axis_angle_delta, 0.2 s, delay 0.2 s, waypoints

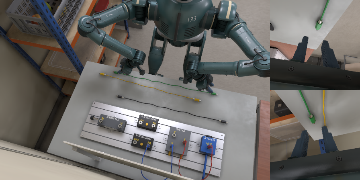R 316 -282 835, 0 -61 -79, 100 -2 2, 30. L 312 249 839, 0 62 -79, -100 -2 -1, 30. Base. Camera 871 63 1893, -38 -19 -91, -28 96 -8

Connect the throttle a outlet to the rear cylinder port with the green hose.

right position: -0.6 -0.9 -0.8; rotation: -0.83 0.39 0.40 2.7
left position: -0.6 -0.2 -0.8; rotation: 0.72 0.50 -0.48 2.2
base: 0.0 0.0 0.0
